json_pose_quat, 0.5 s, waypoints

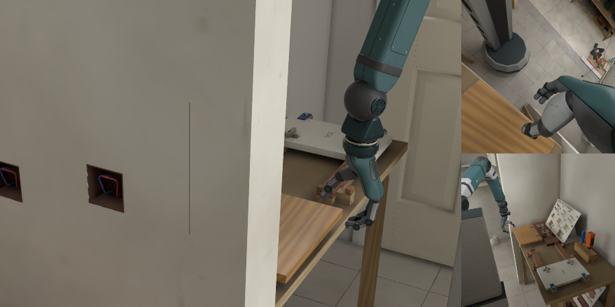R 450 -285 131, 1 -60 -80, -1 80 -60, 56, tips 15 11 124, 24 82 125, 6 82 125. Base. Camera 1699 134 825, -81 -43 -41, -48 88 2
{"arm": {"position": [0.450, -0.285, 0.131], "rotation": [0.003, -0.007, 0.948, -0.317], "gripper": 0.056, "thumb": [0.015, 0.011, 0.124], "index": [0.024, 0.082, 0.125], "middle": [0.006, 0.082, 0.125]}, "base": [0.000, 0.000, 0.000]}

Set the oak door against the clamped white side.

{"arm": {"position": [0.449, -0.285, 0.131], "thumb": [0.010, -0.025, 0.117], "index": [0.021, 0.052, 0.121], "middle": [0.004, 0.052, 0.119]}, "base": [0.000, 0.000, -0.001]}
